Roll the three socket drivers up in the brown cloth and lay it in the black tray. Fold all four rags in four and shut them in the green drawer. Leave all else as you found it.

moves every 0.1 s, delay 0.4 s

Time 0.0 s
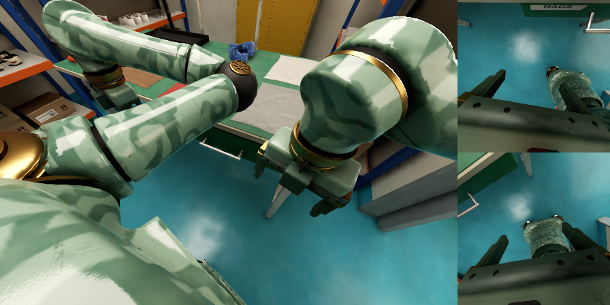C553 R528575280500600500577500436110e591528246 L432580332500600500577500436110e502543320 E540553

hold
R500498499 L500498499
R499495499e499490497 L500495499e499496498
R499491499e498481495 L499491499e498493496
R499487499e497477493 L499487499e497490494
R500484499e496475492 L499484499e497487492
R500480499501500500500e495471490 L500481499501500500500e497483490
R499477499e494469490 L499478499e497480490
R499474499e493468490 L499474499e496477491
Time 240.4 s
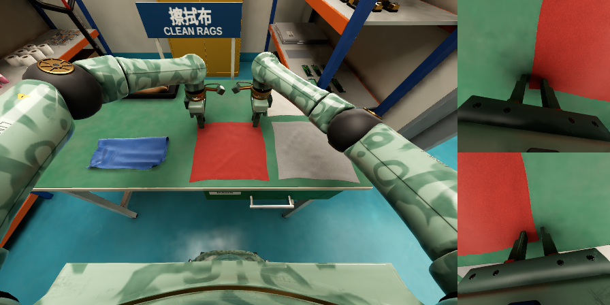C556 R528617364500600497500503600028e564562303 L471617361500600497501497400029e432541306 E500556

R500503499500500500496 L500503500500500500495
R500502499 L500502499
R501502498500500500496 L500502498500500500491
R501502497 L500502497
R501502497500500500496 L500502496500500500487
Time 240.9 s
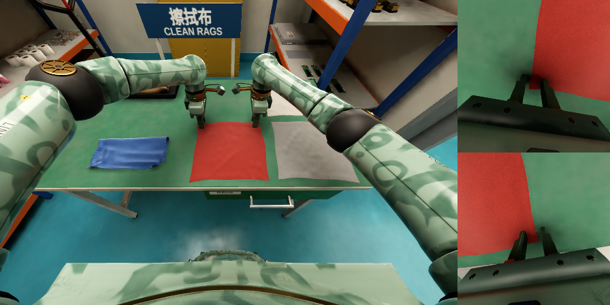C556 R528618364500600497500503600028e564562303 L471617362500600498500498400029e432542306 E500556

R500502497
R500502497500500500495 L499503498500500500496
R500502497 L499502497
R500503497500500500494 L499502496500500500493
R500503495500500500494 L499502495500500500493
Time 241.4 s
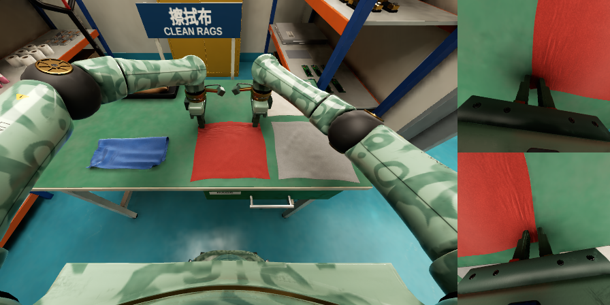C556 R528618363500600498500502600017e565563303 L471617361500600497500497400016e431541306 E500556

R501502494 L499502495
L499502496500500501495
R502503498
hold
hold
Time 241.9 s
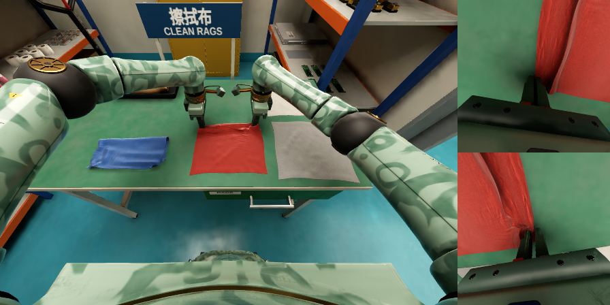C556 R527618361499600498500502600008e567564303 L471617359501600498500498400004e429540306 E500556

R501495498501500498500 L499495498502500500500
R501486496504499498500 L499486497504500501500
R501477492507499499495 L498477492506500501500
R501472487508500499500 L500472486508500500500
R500472481508500499500 L500473480509500500500
R500476476508500500500 L499476476508500500500
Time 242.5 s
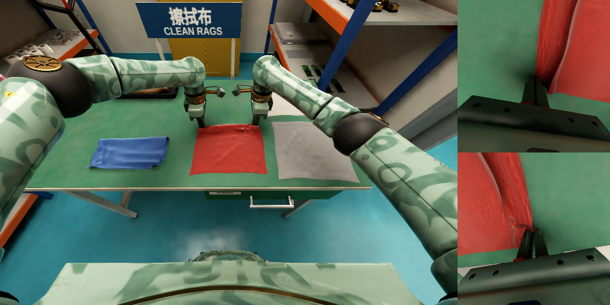C556 R527617360500600499500501600004e569564302 L471616358501600499500499400002e427539305 E500556

R501479473508500500500 L500479474507500500500
R500481471508500500500 L500481472507500500500e484477490
R500485470507500500500 L500485470507500500500e487478490
R500489468507500500500 L500489468508500500500
R501492467508500500500 L500493467508500500500
